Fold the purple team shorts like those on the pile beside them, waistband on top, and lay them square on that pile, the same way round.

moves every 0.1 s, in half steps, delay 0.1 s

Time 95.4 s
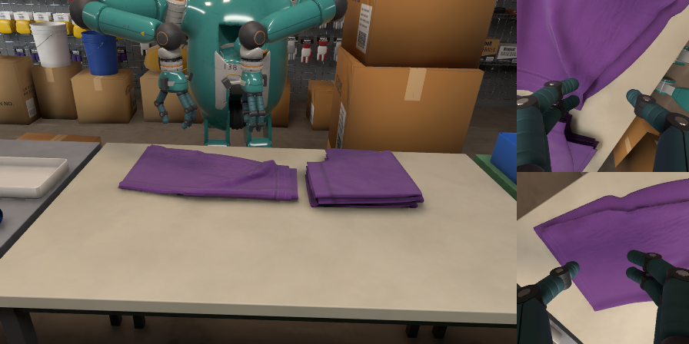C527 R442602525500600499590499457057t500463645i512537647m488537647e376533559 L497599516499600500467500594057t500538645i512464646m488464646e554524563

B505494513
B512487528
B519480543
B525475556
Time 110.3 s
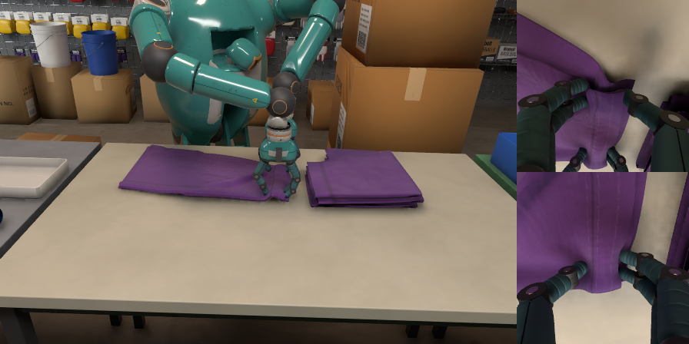C527 R515630474500600499600500499037t500473645i512528647m488526647e444553489 L517630509494599489600506499036t500528646i512475647m488475647e552520560

R492506500t500505500i500495500m500495500 L492506502t500495500i500505500m500505500
R492506500t500505500i500495500m500494500 L492506502t500495500i500505500m500506500
R492508500t500505500i500495500m500494500 L492506502500500502500t500495500i500505500m500506500
R492508500t500505500i500495500m500494500 L494506501t500495500i500505500m500506500
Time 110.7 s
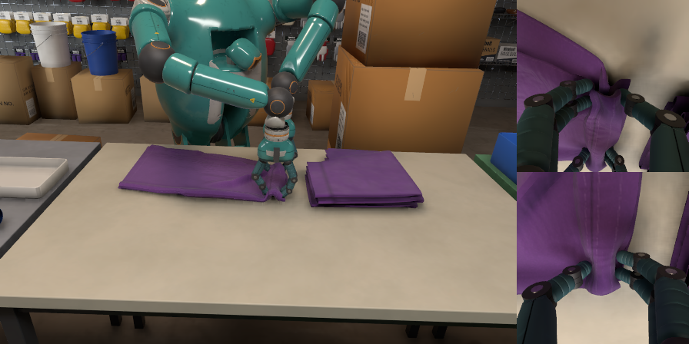C527 R514630474500600499600500499027t500478645i512524647m488522647e443553488 L516630509493599489600507499026t500524646i512480647m488480647e551520560

R492506500t500505500i500495500m500494500 L494506501t500495500i500505500m500506500
Rt500505500i500495500m500494500 Lt500495500i500505500m500506500
R496508499t500505500i500494500m500494499 L498506500500500502500t500495500i500505500m500506499
Rt500505500i500494500m500493499 Lt500495500i500505500m500507499
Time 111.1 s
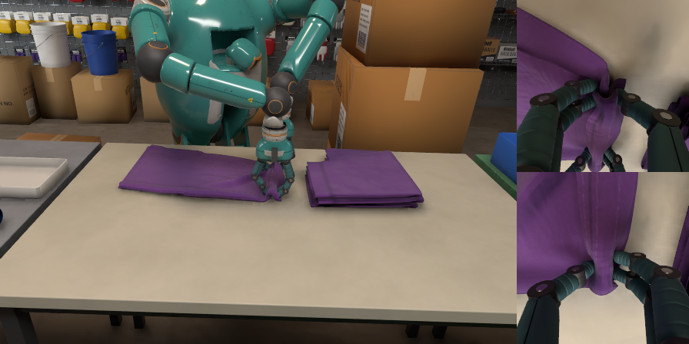C527 R513630474500600499600500499018t500483646i512520647m488516647e442553488 L515630509493599489600507499017t500519646i512485647m488485647e551520560

Rt500503500i500494500 Lt500494500i500506500m500507499
Rt500500499i500494500m500494500 L500508502t500499499
Rt500500499i500493499m500494499 Li500507499m500507499
Ri500493499m500494499 Li500502499m500507499
R498506498t500501500i500493499m500494499 Lt500499500m500507499
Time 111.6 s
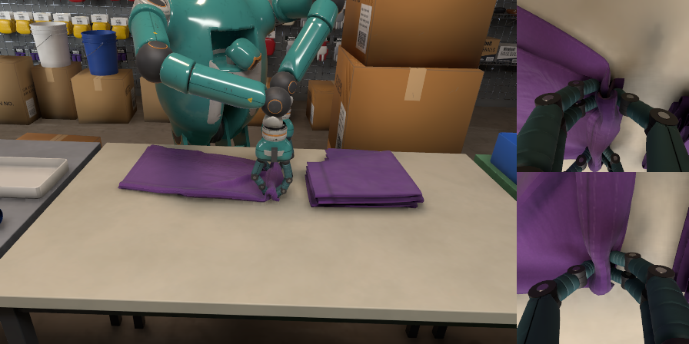C527 R512630474500600500600500499013t500483646i512515647m488511647e442553488 L514629509492599489600508498013t500518646i512488647m488489648e551520560

Rm500494500 L505506503t500494498i500506498m500506497
R498508498t500501500i500499500m500494500 Lt500482493i500515494m500515493
Ri500499499m500493499 L502508502t500472485i500523488m500523487
Rt500507498i500494498m500494497 Lt500470483i500524487m500525486
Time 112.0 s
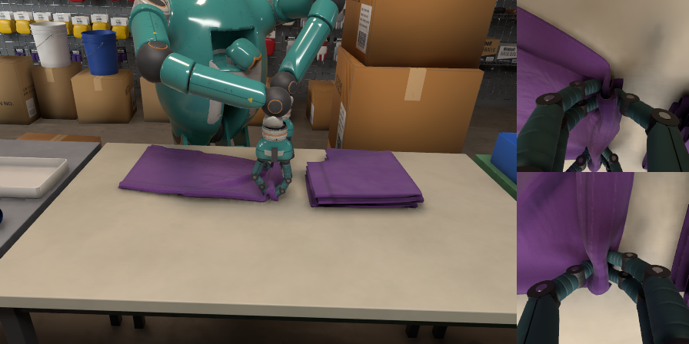C527 R513630474500600500600500499012t500481646i512512647m488508648e442553488 L514629509492599489600508498007t500516645i512492646m488492647e551520560

Rt500519491i500484493m500485492
Rt500530484i500476488m500477487 Lt500474485
Rt500532482i500475487m500475486 Li500521489
hold
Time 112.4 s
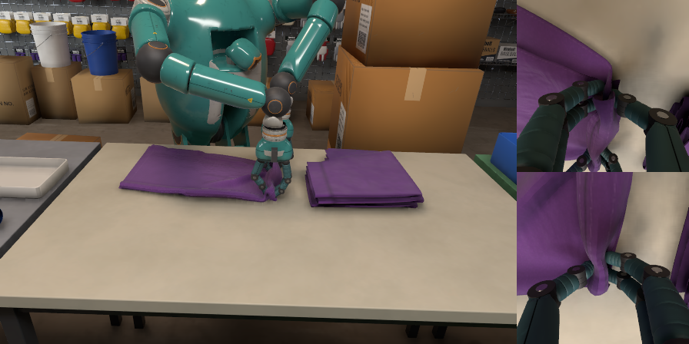C527 R512630474500600500600500499006t500484645i512509646m488506646e442553488 L514630509492599489600508498002t500513643i512494645m488493646e551521560

Rt500530483
hold
R496504499 L503502504
R494498499 L498496502
R492492500 L496490501
R490484500 L492484502
R488480500 L490480502
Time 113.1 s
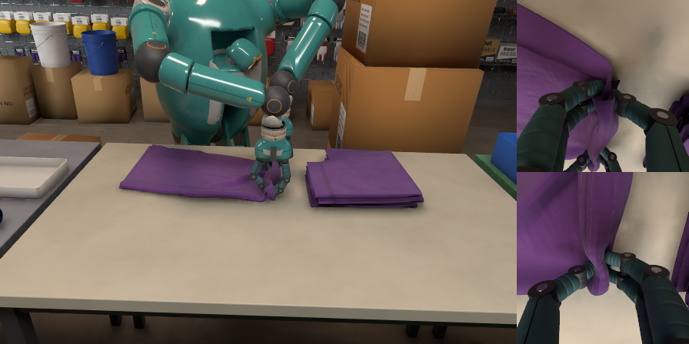C527 R512629474500600500600500499006t500485644i512509646m488506646e440552487 L514628509492599489600508498002t500513643i512494645m488493646e551520560

R486480501502500500500 L486480501
R484480501 L484480499
R482478500 L480480500502500498500m500524487
R480478500 L478478500
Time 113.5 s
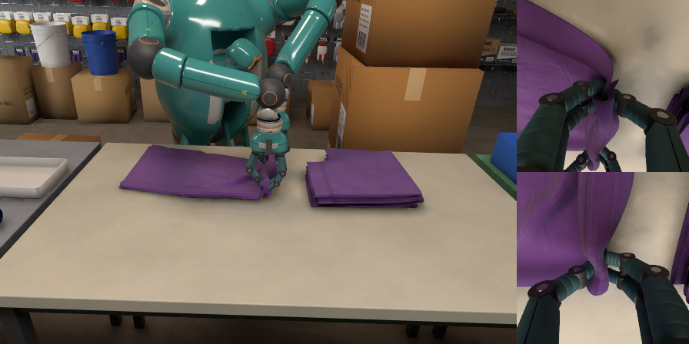C527 R509624475500600500600500499006t500485644i512509646m488506646e437550486 L511624508492599489600508498002t500513643i512495645m488493646e550516560

R476478501 L476478501502498498500
R472478501 L474480501502498498500
R469476500 L471480499501500496500
R467476500 L471478499
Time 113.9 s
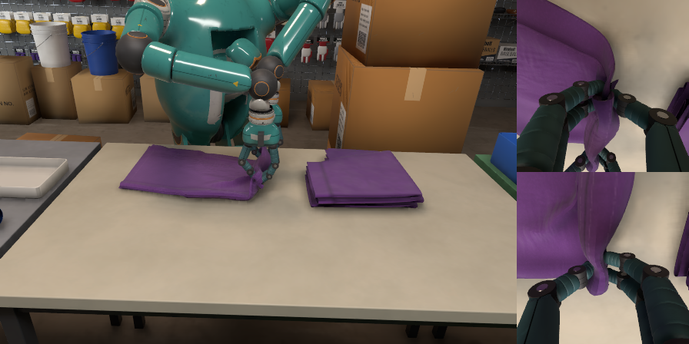C527 R503619475500600500600500499006t500485644i512508646m488506646e431546485 L505619508494599490600506499002t500513643i512495645m488493646e545512559

R465476501 L469478500499500496500
R465476499 L468478502
R465476499 L466478503501500496500
R465476499 L465478501
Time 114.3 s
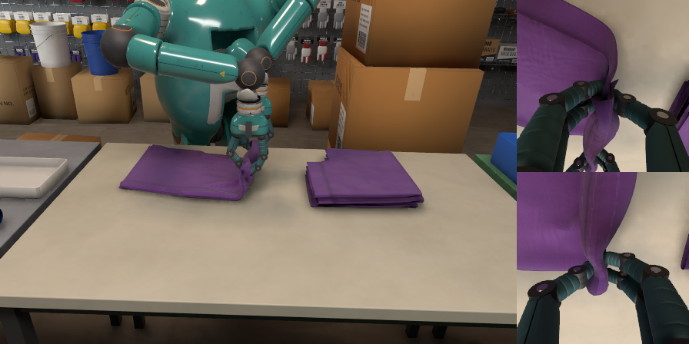C527 R496613475500600500600500499006t500485644i512509646m488506646e423543484 L499614508497599489600503499002t500513643i512495645m488493646e540508558

R465476499 L467478500502498498500
R465474499 L467476500502498498500
R465474499 L467474500500500498500
R467474498e470476502 L467474500
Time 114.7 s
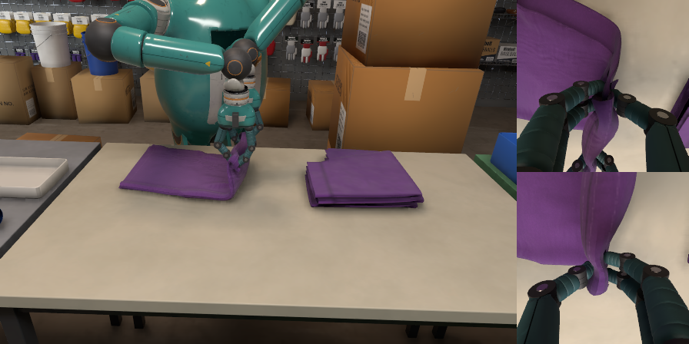C527 R488608475500600500600500499006t500485644i512509646m488506646e415539483 L491608508499600491600501500002t500513643i512495645m488493646e534506558

R469476500 L468476502
R471476499 L470476502
R471476499 L471474499
R471476498 L471476499
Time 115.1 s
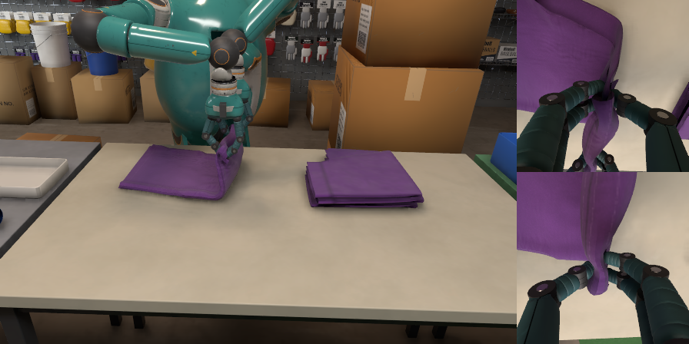C527 R482602475500600500600500499006t500485644i512509646m488506646e408535484 L484603509500600490600500499002t500513643i512495645m488493646e529502558

R473478499 L472478501
R476480501 L474480501
R477482498 L475480499
R479484498 L478480500
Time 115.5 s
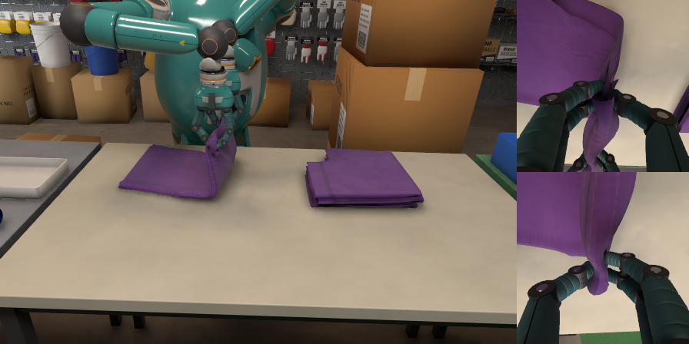C527 R476597475500600501600500499006t500485644i512509646m488506646e402532485 L478597509500600490600500499002t500513643i512495645m488493646e525500558

R482484500 L480484500
R484486499 L484486501
R486488501 L486488501
R490492500 L490490500
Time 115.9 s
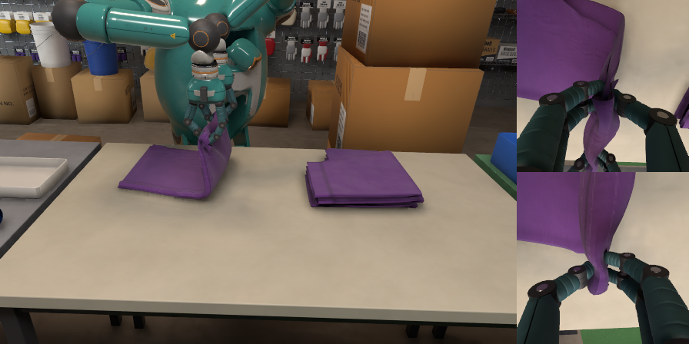C527 R472594475500600501600500499006t500485644i512508646m488506646e398529487 L474594509500600490600500499002t500513643i512495645m488493646e522499559

hold
hold
hold
hold
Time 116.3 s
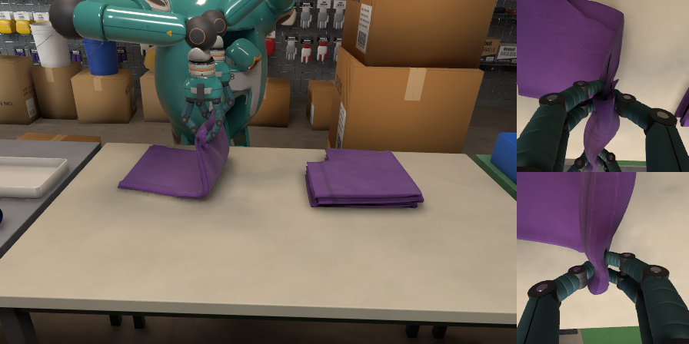C527 R470593475500600501600500499006t500485644i512508646m488506646e397529487 L472592509499600490600500499002t500513643i512495645m488493646e522499559

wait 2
R502500500
R506500499 L506500501 B498498500
R510500500 L512500500 B496495500
R510500500 L512500500 B496494500
R506500499 L506500501 B497495500
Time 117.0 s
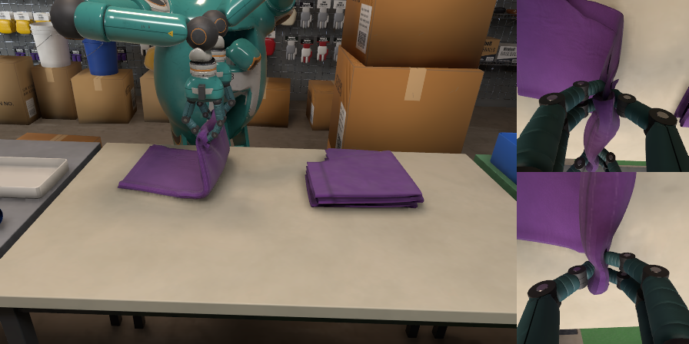C527 R471593475500600501600500499006t500485644i512508646m488506646e397529487 L473592509499600490600501499002t500513643i512495645m488493646e521498559

R506500499
L506500501
R506498499 L506500501 B499499500
R506498499 L506500501
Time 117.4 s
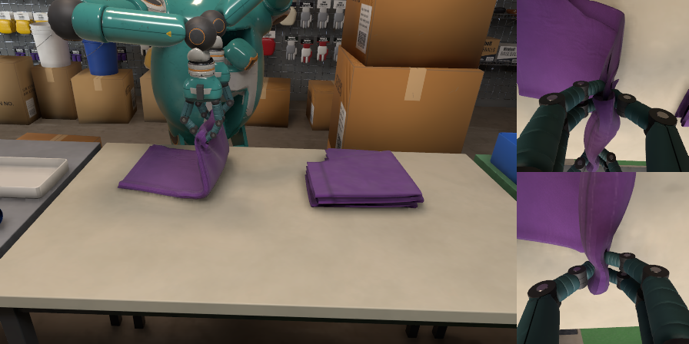C527 R470593475500600501600500499006t500485644i512508646m488506646e397529486 L472592508500600490600500499002t500513643i512495645m488493646e521498559

R504500499 L504500499 B498497500
R506500499 L506500501 B498496500
R510500500 L510500500 B497496500
R512500500 L512498500 B497496500
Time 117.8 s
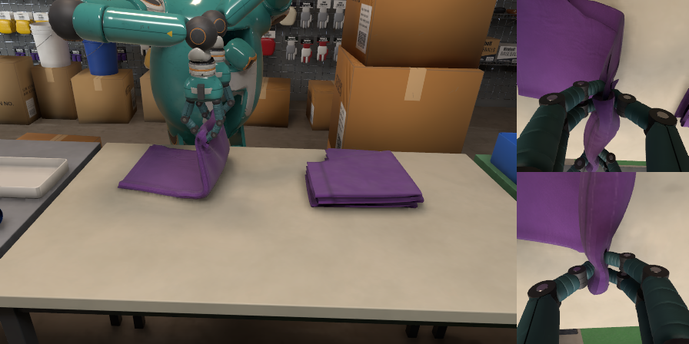C527 R470593475500600501600500499006t500485644i512508646m488506646e397530486 L472592508499600490600500499002t500513643i512495645m488493646e521498559

R512500500 L513500502 B496495500
R514500499 L515500501 B496494500
R514500499 L514500499 B495493500
R516500499 L516500499 B495492500
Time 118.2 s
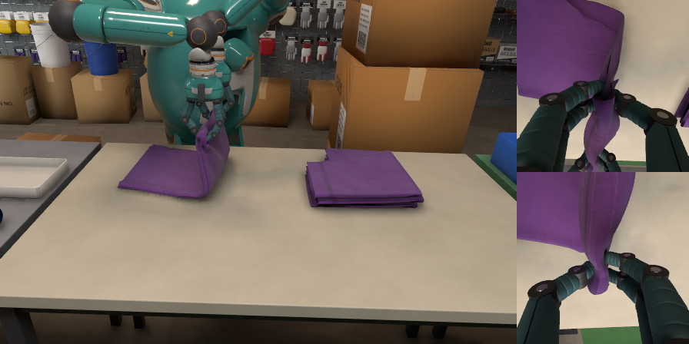C527 R471593475500600501600500499006t500485644i512508646m488506646e397530485 L472592509499600490600501499002t500513643i512495645m488493646e520498560

R516500501 L518500500 B495492500
R518500498 L518500500 B495492500
R520500498 L520500500 B494492500
R520498500 L520500500 B494492500
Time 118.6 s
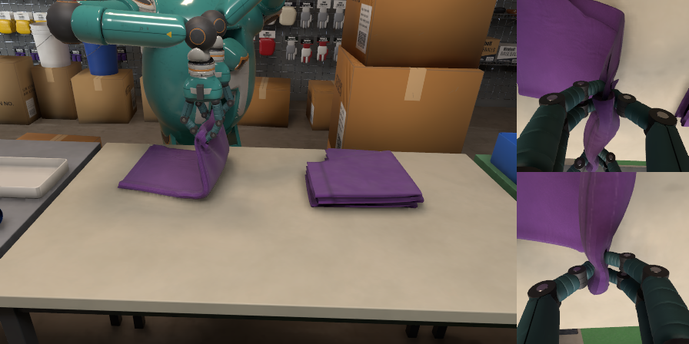C527 R470593474500600501600500498006t500485644i512508646m488506646e396531484 L472592508499600490600501499002t500513643i512495645m488493646e519497560

R518498500 L520500500 B494492500
R520500500 L520500500 B494492500
R520500498 L520500500 B494491500
R522500498 L520498500 B494491500
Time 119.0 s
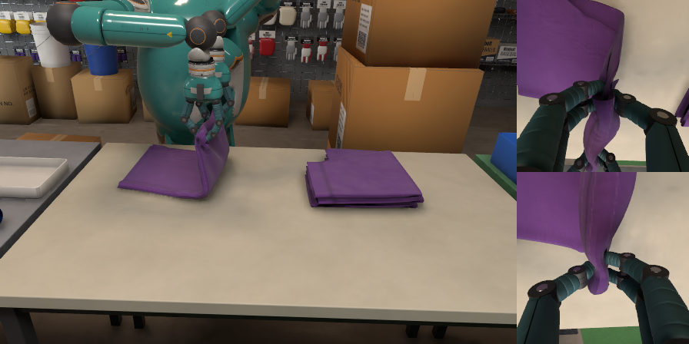C527 R470593475500600501600500499006t500485644i512508646m488506646e396532484 L472593508500600490600500499002t500513643i512495645m488493646e518497561

R520500498 L520498500 B494491500
R520500500 L520500500 B494492500
R520498500 L520500500 B495492500
R518498500 L520500500 B495492500
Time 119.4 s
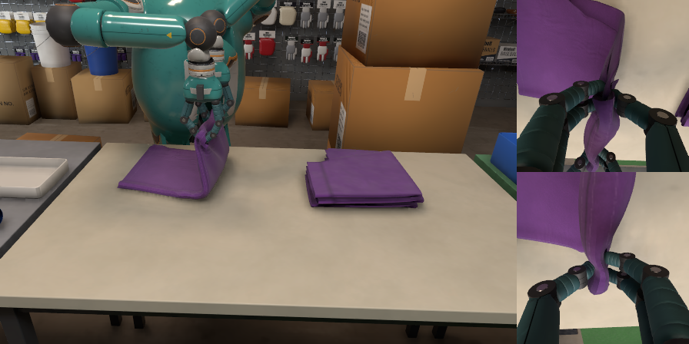C527 R470593474500600501600500499006t500485644i512508646m488506646e396532483 L472592508500600490600500499002t500513643i512495645m488493646e516497562

R518500498e518494500 L518500498 B495492500
R516500499 L516500499 B495493499
R516498499 L516500501 B495493499
R514500499 L515500501 B495494500
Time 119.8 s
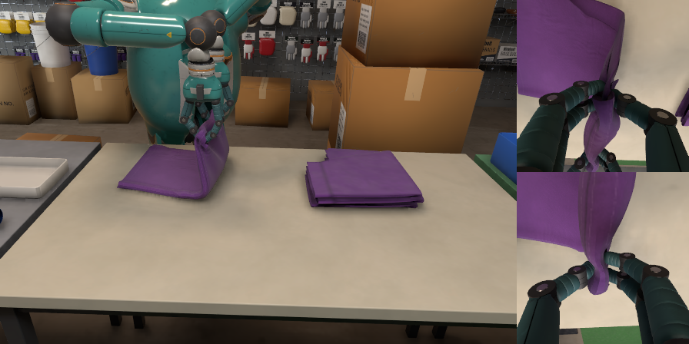C527 R470593474500600501600500498006t500485644i512508646m488506646e396532483 L472592507500600490600500499002t500513643i512495645m488493646e515497563

R514500499 L512500500 B496494501
R512500500 L513500502 B497495500
R510500500 L512500500 B497496500
R510500498 L510500500 B497496500
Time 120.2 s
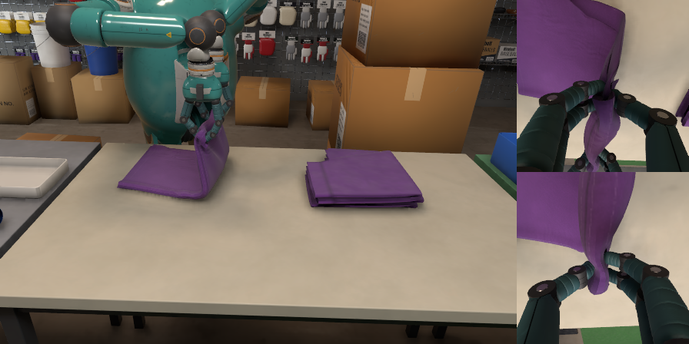C527 R470593474500600501600500499006t500485644i512508646m488506646e396532483 L472592508500600490600500499002t500513643i512495645m488493646e514497564

R508500500 L508500500 B498497500
R504500499 B499498500
R504500499 L504500499 B499498500
hold
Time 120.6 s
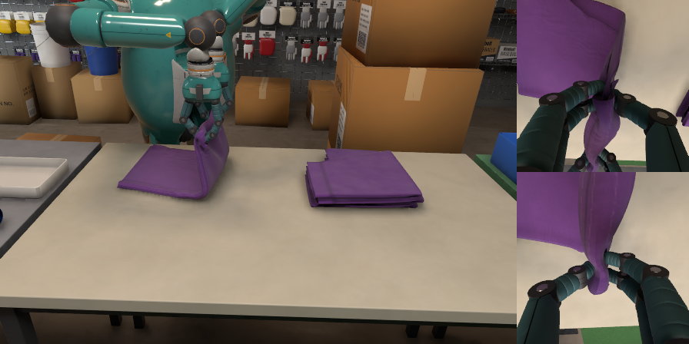C527 R470593474500600501600500498006t500485644i512508646m488506646e396532483 L472592508500600490600500499002t500513643i512495645m488493646e513497564

hold
hold
hold
hold
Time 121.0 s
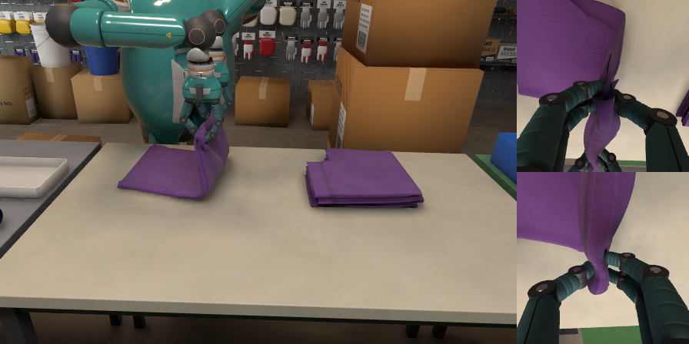C527 R470593474500600501600500499006t500485644i512508646m488506646e396532483 L472593508500600490600500499002t500513643i512495645m488493646e513497564

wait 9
R500500500
hold
hold
hold
hold
R494500501 L494500501
R488500502 L488500502
R482500503 L482500503
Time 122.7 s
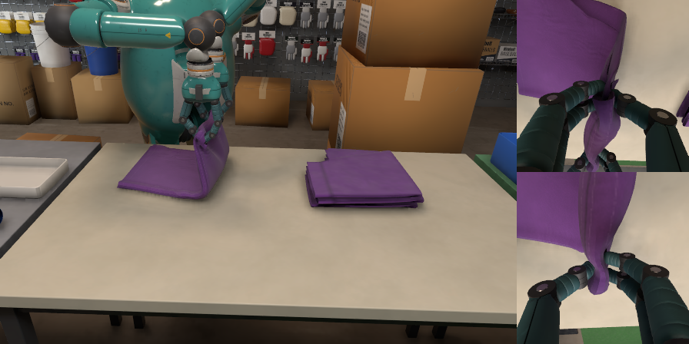C527 R469593474500600501600500499006t500485644i512508646m488506646e395532483 L471593508500600490600500499002t500513643i512495645m488494646e513497564

R478500504 L478502504
R476500505 L476504503
R474502505 L474504503
R472504503 L474504503498500498500
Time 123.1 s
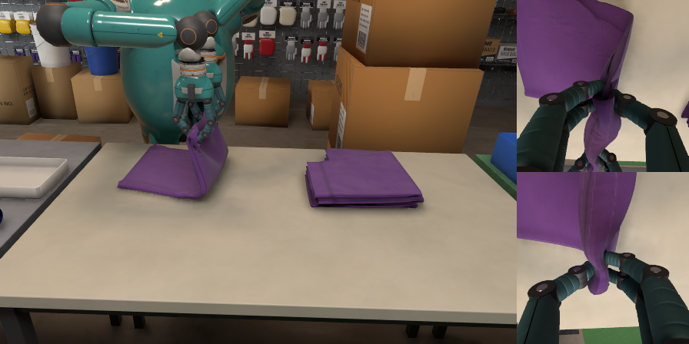C527 R464593475500600500600500498006t500485644i512508646m488506646e391532483 L466593508500600490600500499002t500513643i512495645m488494646e510497563

R472506503 L472506503
R472508503 L472510503
R472512503 L470512502
R472516503 L472516501
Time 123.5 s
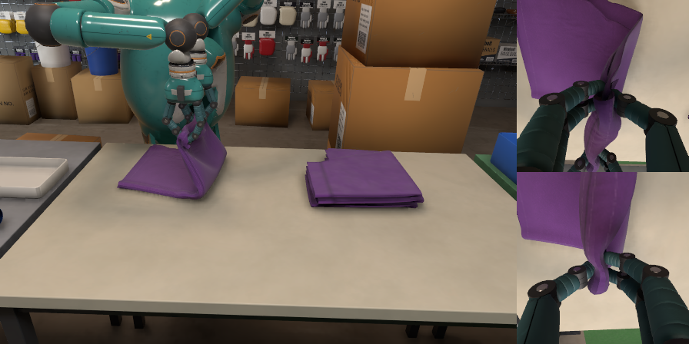C527 R458595476500600500600500499006t500484644i512508646m488506646e385532483 L460595509500599489600500499002t500513643i512495645m488494646e505497561

R472518501 L472520501
R471520499 L471522499
R472524501 L471522499
R475526499 L476524501
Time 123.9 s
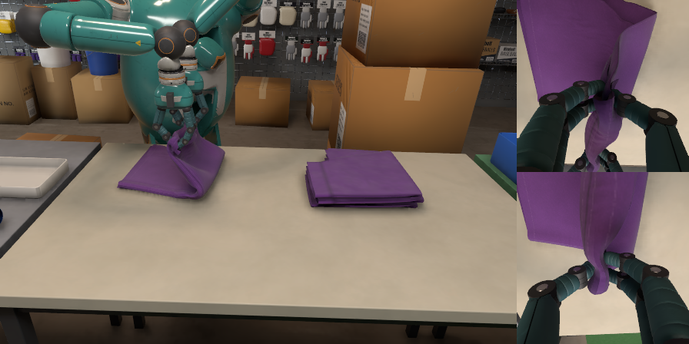C527 R452599476500600501600500498006t500485644i512508646m488506646e379533484 L453599509500599489600500499002t500513643i512495645m488494646e500500559

R475526499 L478526500
R477526498 L477526498
R481526498 L479526498
R483524497 L484526499
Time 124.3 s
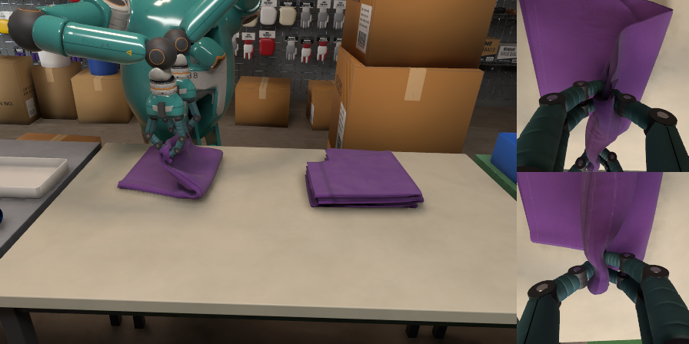C527 R447605476500600501600500499005t500484644i512508646m488506646e374535485 L448605509500599489600500499002t500513643i512495645m488494646e495503557

R485522497498500500500 L485522499
R487520498 L489518498
R491516498 L492516500
R496508499
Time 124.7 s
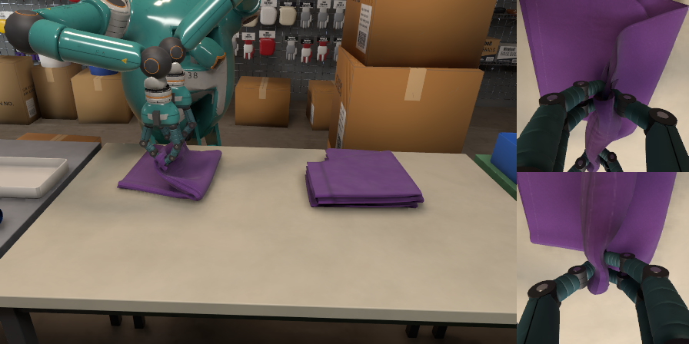C527 R444610476500600500600500499006t500484644i512508646m488506646e371537485 L445610509500599489600500499002t500513643i512495645m488494646e491507555

L498502500
R500500500
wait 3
R496498501 L494500501
R490498500 L490500502
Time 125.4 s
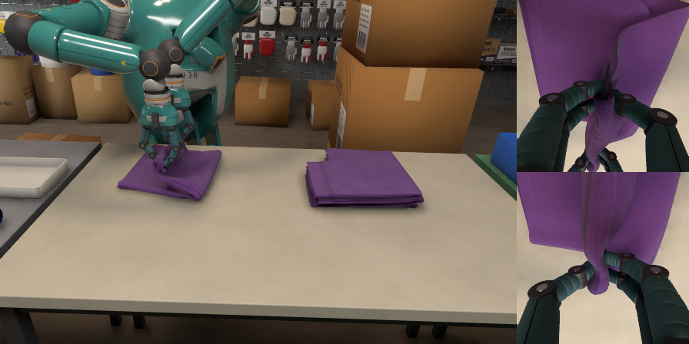C527 R443611476500600500600500499006t500484644i512508646m488506646e371538486 L445610509500599489600500499002t500513643i512495645m488494646e491508555

R484500501 L486500501
R482502502 L482500502
R480502502 L480502502
R478502502 L480502502
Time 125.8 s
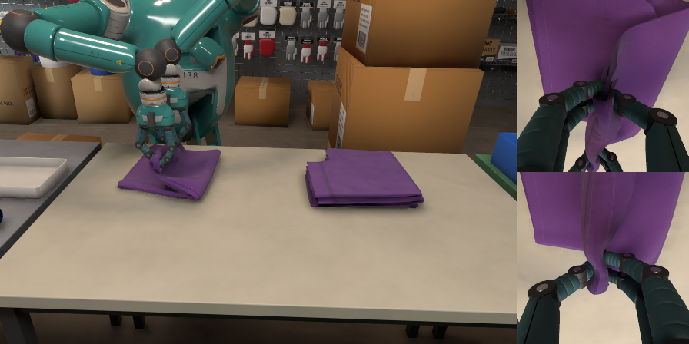C527 R440611476500600500600500499006t500484644i512508646m488506646e368537486 L442611509500599489600500499002t500513643i512495645m488494646e488508555

R474502503 L478502502
R474504503 L476504503
R474504501 L474506503
R474506503 L474506503
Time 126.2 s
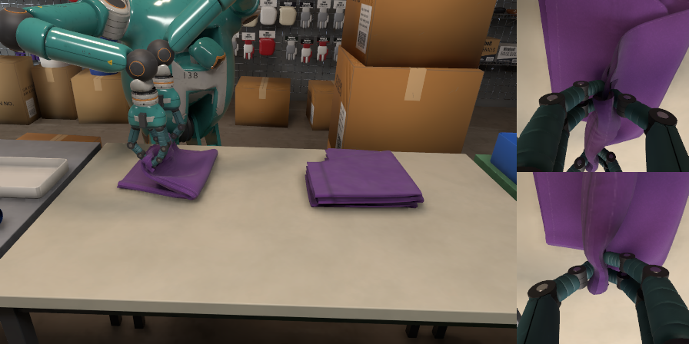C527 R435611476500600500600500499006t500484644i512508646m488506646e363536488 L437611510500599489600500499002t500513643i512495645m488494646e484510554

R474508501e481488508 L474506503
R474508501 L474508503
R474510503 L476512503
R474514503 L476514503
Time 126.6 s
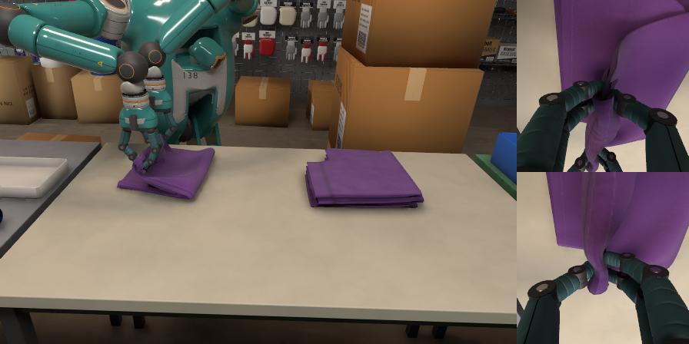C527 R429613477500600500600500499006t500484644i512508646m488506646e359534490 L431613510500599489600500499002t500513643i512495645m488494646e480512554

R474514501 L476516501
R476516503 L476516503
R478518502 L478518502
R480518502 L480518502
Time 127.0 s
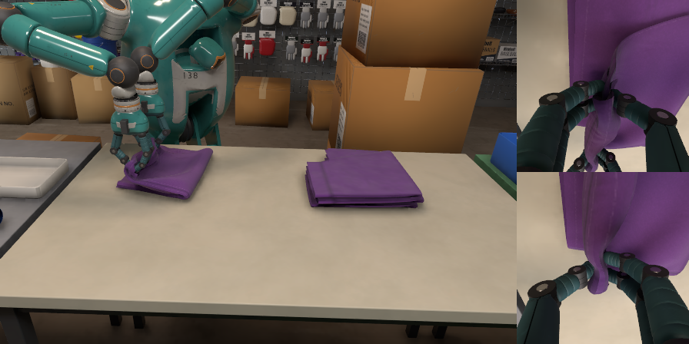C527 R424616478500600500600500499006t500484644i512508646m488506646e354534492 L426616511500599490600500499002t500513643i512495645m488494646e475515554

R480518502 L482518502
R482516502 L484516501
R484516501 L486516501
R486516501 L488514500
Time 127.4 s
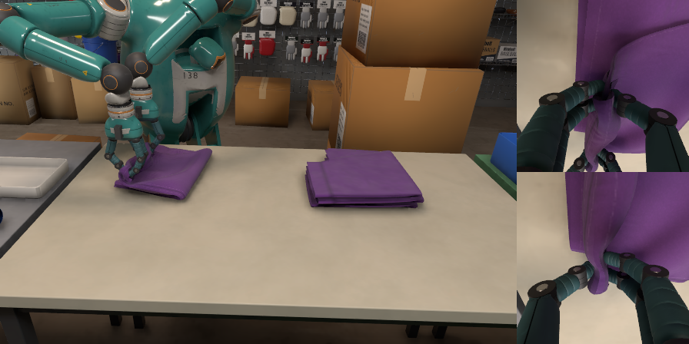C527 R419620478500600500600500499006t500484644i512508646m488506646e352534493 L422620511500599489600500499002t500513643i512495645m488494646e471519554

R490512500 L490512500
R492510502 L492510502
R494506501
L498502500
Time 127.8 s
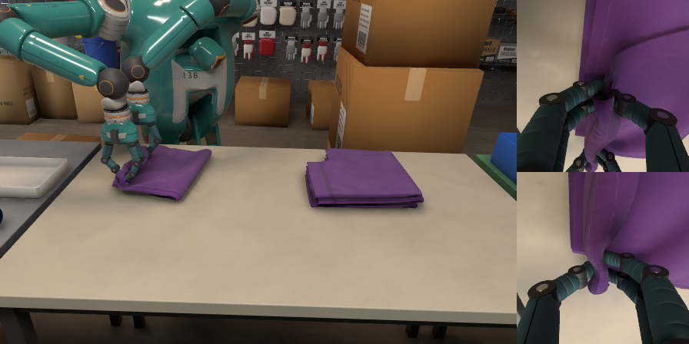C527 R417623478500600500600500499006t500484644i512508646m488506646e350535494 L419623511500599489600500499002t500513643i512495645m488494646e469522554

hold
hold
R498502500 L498502500
R494502501
R492504502 L496504501
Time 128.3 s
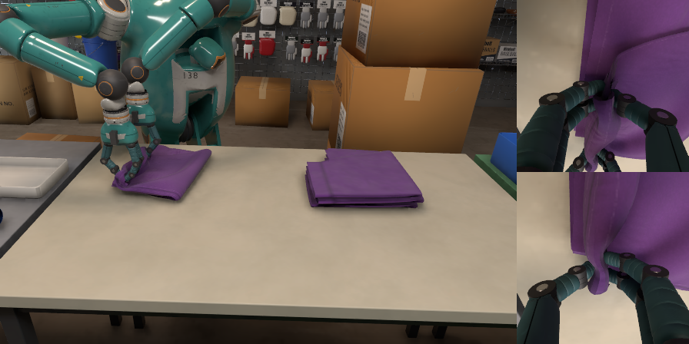C527 R417623478500600500600500499006t500484644i512508646m488506646e350535494 L419623511500599489600500499002t500513643i512495645m488494646e469522554

R492506502 L494506501
R492506502 L494506503
R492504500 L496504503
hold
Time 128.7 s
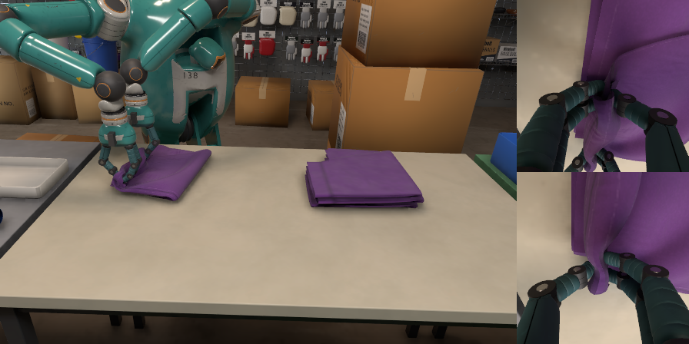C527 R415624479500600500600500499006t500484644i512508646m488506646e349535495 L418624512500599489600500499002t500513643i512495645m488494646e468523554

R498500500
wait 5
Rt500521489i500486493m500485492 Lt500483491i500511494m500514492
Rt500497499i500510500m500510500 Lt500506500i500487501m500489500
Rt500476501i500528501m500529501 Lt500527502i500468502m500473501
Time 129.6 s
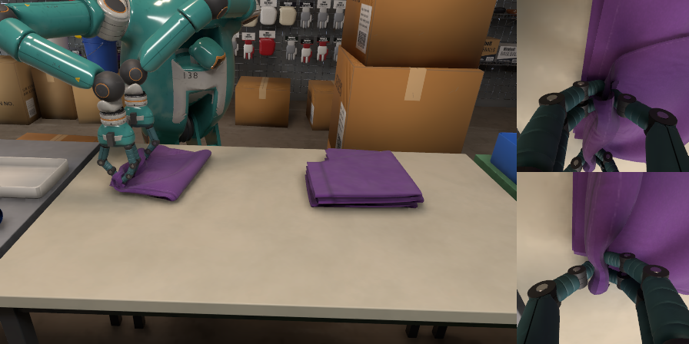C527 R414624479500600500600500499006t500484644i512509646m488507646e349535495 L418625512500599489600500499002t500513643i512494645m488493646e468523554

Rt500471501i500530501m500536500 Lt500532503i500469502m500467501
Rt500473500i500529500m500531499 Lt500527501i500472500m500469499
Rt500488500i500515500m500515499 Lt500512500i500486499m500484499
Rt500497500i500506500 Lt500503500
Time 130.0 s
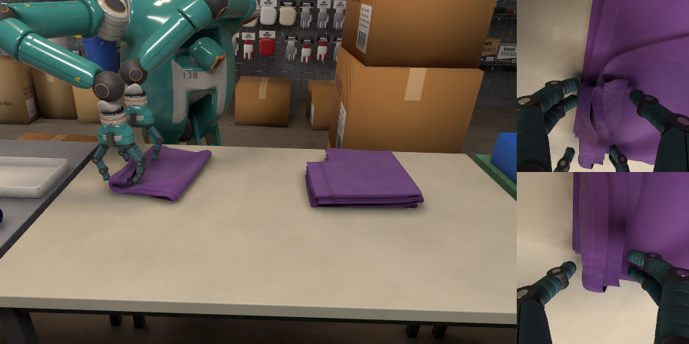C527 R414624479500600500600500499068t500456645i512540647m488541647e349535495 L418625512500599489600500499066t500544645i512461647m488459647e468523554

Li500498500
Lm500501500
Rt500501500
Rm500499500
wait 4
L502498500
R502498500
hold
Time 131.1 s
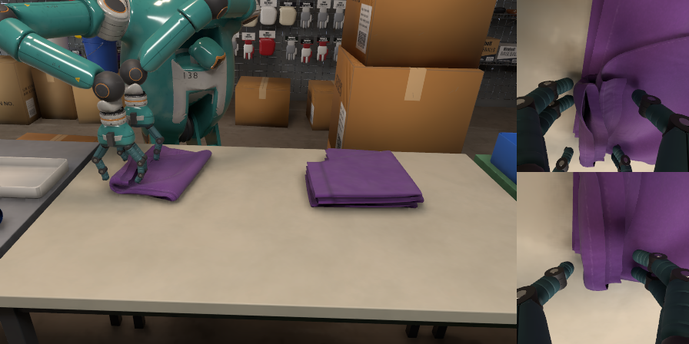C527 R414624479500600500600500499070t500456645i512543647m488543647e349535495 L418625512500599489600500499070t500544646i512457646m488457646e468523554

hold
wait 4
L502498500
hold
L500500500
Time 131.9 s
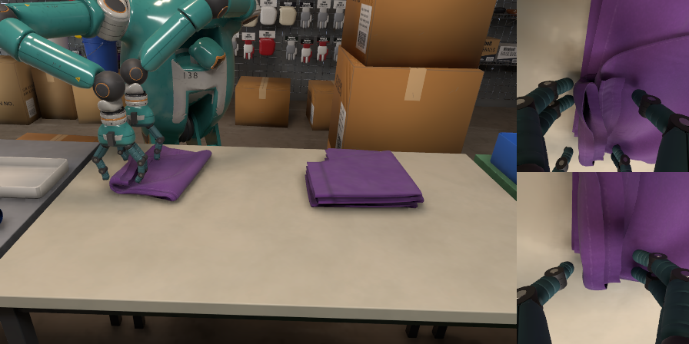C527 R415624479500600500600500499070t500456645i512543647m488543647e349535495 L418624512500599489600500499070t500544646i512457646m488457646e468523554

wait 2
R502498500500500502500 L500500500500500502500
R502498500501500506500 L500500500501500506500
R502500500499500506500 L502500498500500508500
R500500500500500508500 L502500498500500508500
